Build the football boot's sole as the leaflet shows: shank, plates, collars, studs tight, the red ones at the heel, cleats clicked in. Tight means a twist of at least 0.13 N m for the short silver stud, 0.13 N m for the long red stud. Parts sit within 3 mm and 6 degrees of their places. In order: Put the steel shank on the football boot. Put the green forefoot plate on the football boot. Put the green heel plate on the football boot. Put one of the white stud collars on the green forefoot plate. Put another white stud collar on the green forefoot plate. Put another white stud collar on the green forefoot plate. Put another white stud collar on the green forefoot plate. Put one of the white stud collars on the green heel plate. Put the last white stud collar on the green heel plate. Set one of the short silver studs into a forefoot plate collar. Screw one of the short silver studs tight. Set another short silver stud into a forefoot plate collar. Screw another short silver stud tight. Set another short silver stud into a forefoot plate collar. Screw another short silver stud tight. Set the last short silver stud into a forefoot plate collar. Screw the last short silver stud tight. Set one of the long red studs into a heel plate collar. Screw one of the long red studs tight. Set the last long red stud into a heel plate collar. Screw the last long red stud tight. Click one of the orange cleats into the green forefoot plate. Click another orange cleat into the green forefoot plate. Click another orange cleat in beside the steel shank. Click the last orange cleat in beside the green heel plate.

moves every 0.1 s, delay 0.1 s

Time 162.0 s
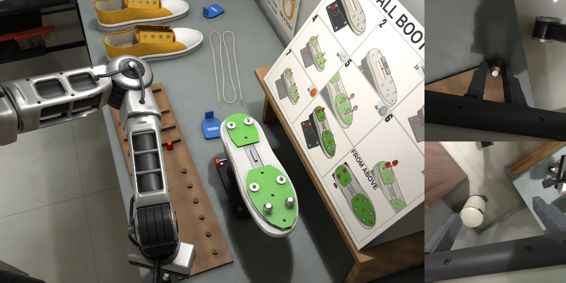C552 R465634272500600500509500600110e443593205 L480717332500600500403500524025e462652401

hold
hold
hold
L500494500
L500483500
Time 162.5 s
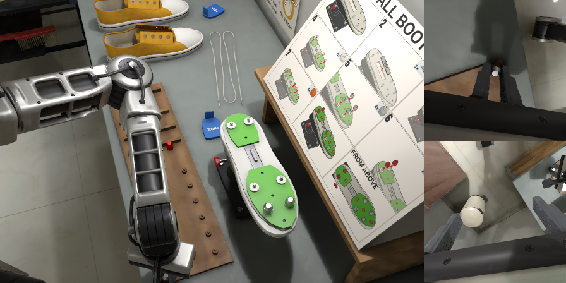C552 R465634272500600500509500600110e443593205 L480717333500600500403500524015e462652401

L502471501500493500500
L504463503500481500500
L507461504500472500500
L511462506500469500500e502482503
L514466509500468500500e501482503
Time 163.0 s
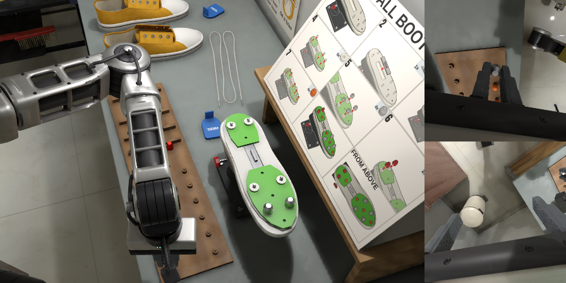C552 R465634272500600500509500600110e443593205 L482699334500600500400500493015e462646403

L517469510500468500500
L519472511500468500500
L520475512500468500500
L521477512500468500500
L522479513500468500500
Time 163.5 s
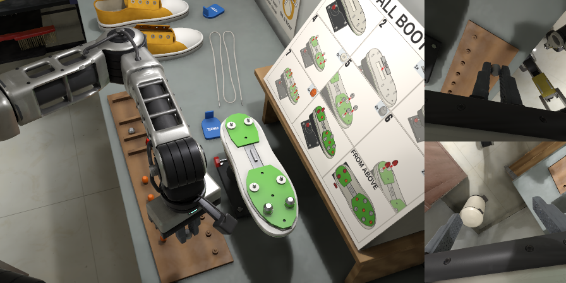C552 R465634272500600500509500600110e443593205 L492683340500600500423500436015e462638405

L523481514500468500500
L525482514501468500500
L526483514501468500500
L526485515500468500500
L527487516500468500500
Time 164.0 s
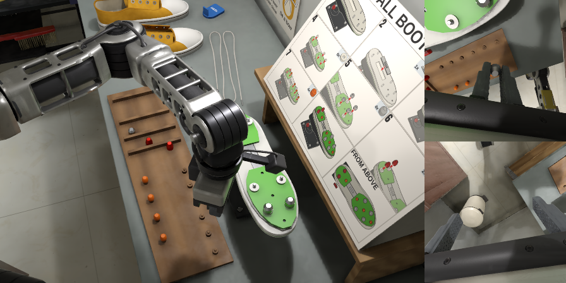C552 R465634272500600500509500600110e443593205 L506672348500600500475500403015e463634404

L528488517500468499500
L530490517500468499500
L532492518500469500500
L534496520501469500500
L535501521501469499500
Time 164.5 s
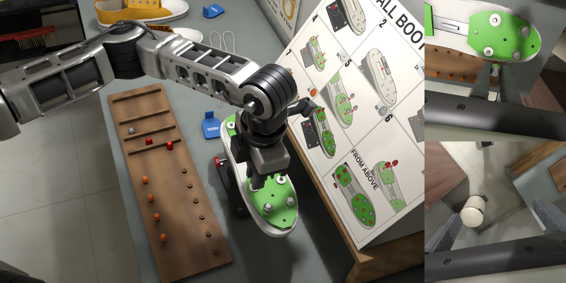C552 R465634272500600500509500600110e443593205 L522667358499600499536500407015e466630400

L529508517501476499500
L518516510500489499500
L508516505500497499500
L503508502
hold
